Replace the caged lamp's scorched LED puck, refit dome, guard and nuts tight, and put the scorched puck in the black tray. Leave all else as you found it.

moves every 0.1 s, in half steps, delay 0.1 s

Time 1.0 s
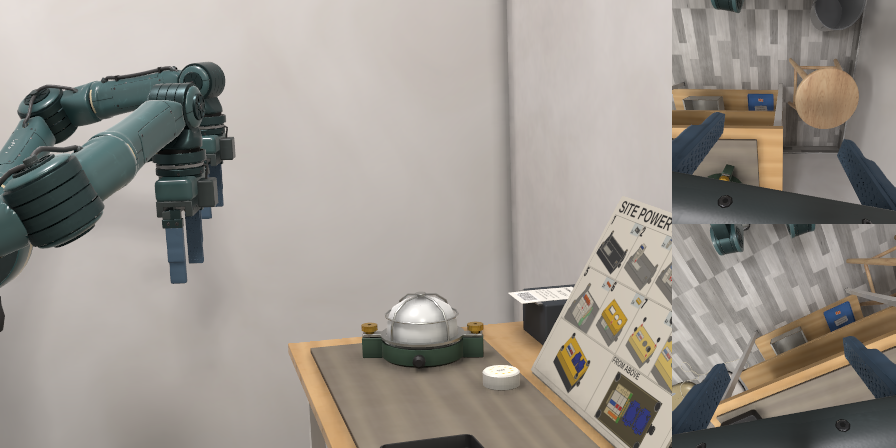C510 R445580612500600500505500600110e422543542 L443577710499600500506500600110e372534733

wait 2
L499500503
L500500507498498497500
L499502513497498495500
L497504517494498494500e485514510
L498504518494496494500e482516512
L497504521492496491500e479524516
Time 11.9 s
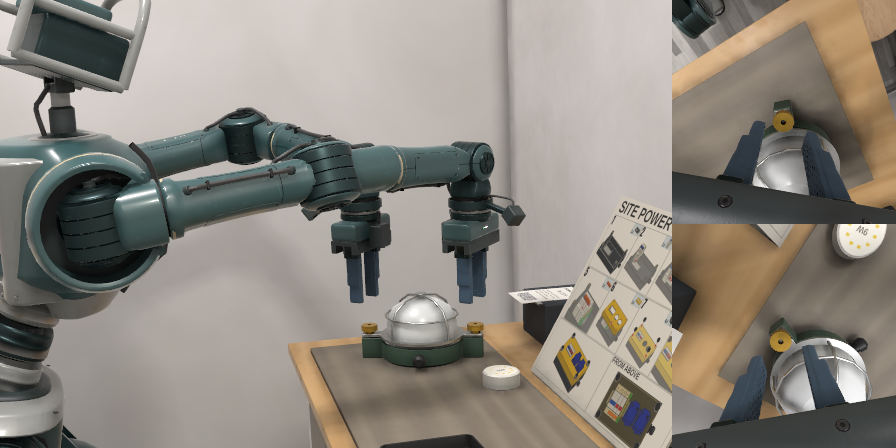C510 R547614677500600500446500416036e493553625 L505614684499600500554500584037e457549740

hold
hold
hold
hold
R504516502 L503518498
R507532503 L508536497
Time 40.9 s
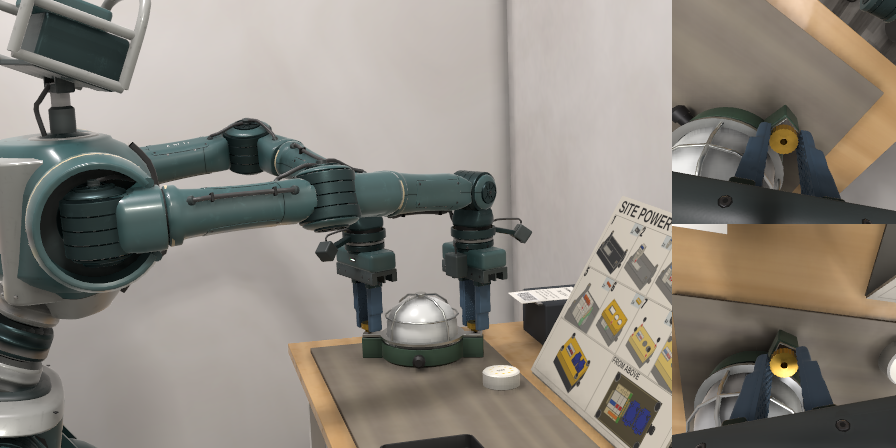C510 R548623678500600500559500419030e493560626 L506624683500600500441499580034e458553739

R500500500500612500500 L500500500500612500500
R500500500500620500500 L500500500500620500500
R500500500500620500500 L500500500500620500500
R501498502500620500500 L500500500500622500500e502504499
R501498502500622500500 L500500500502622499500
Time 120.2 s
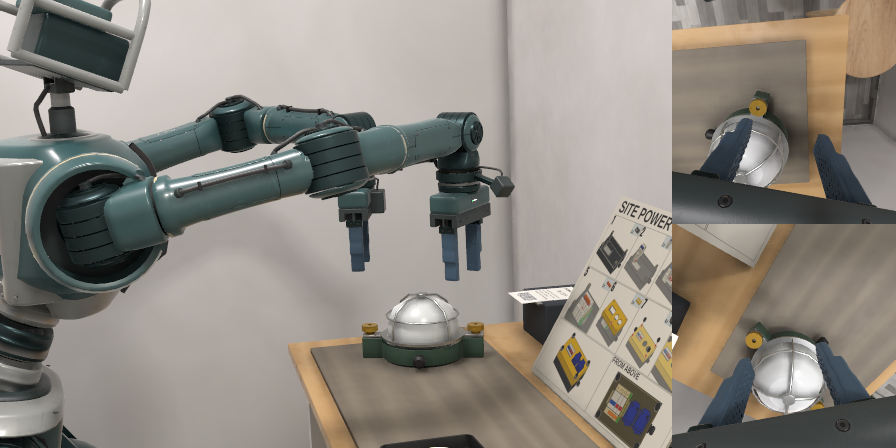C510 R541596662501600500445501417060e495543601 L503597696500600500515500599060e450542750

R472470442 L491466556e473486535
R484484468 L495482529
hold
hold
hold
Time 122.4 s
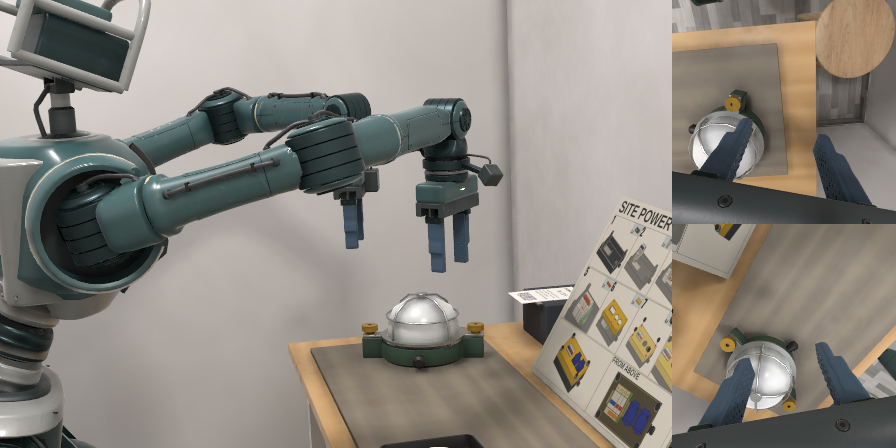C510 R537592654501600500445500417060e494541592 L502593704500600500515500599060e447541755

done
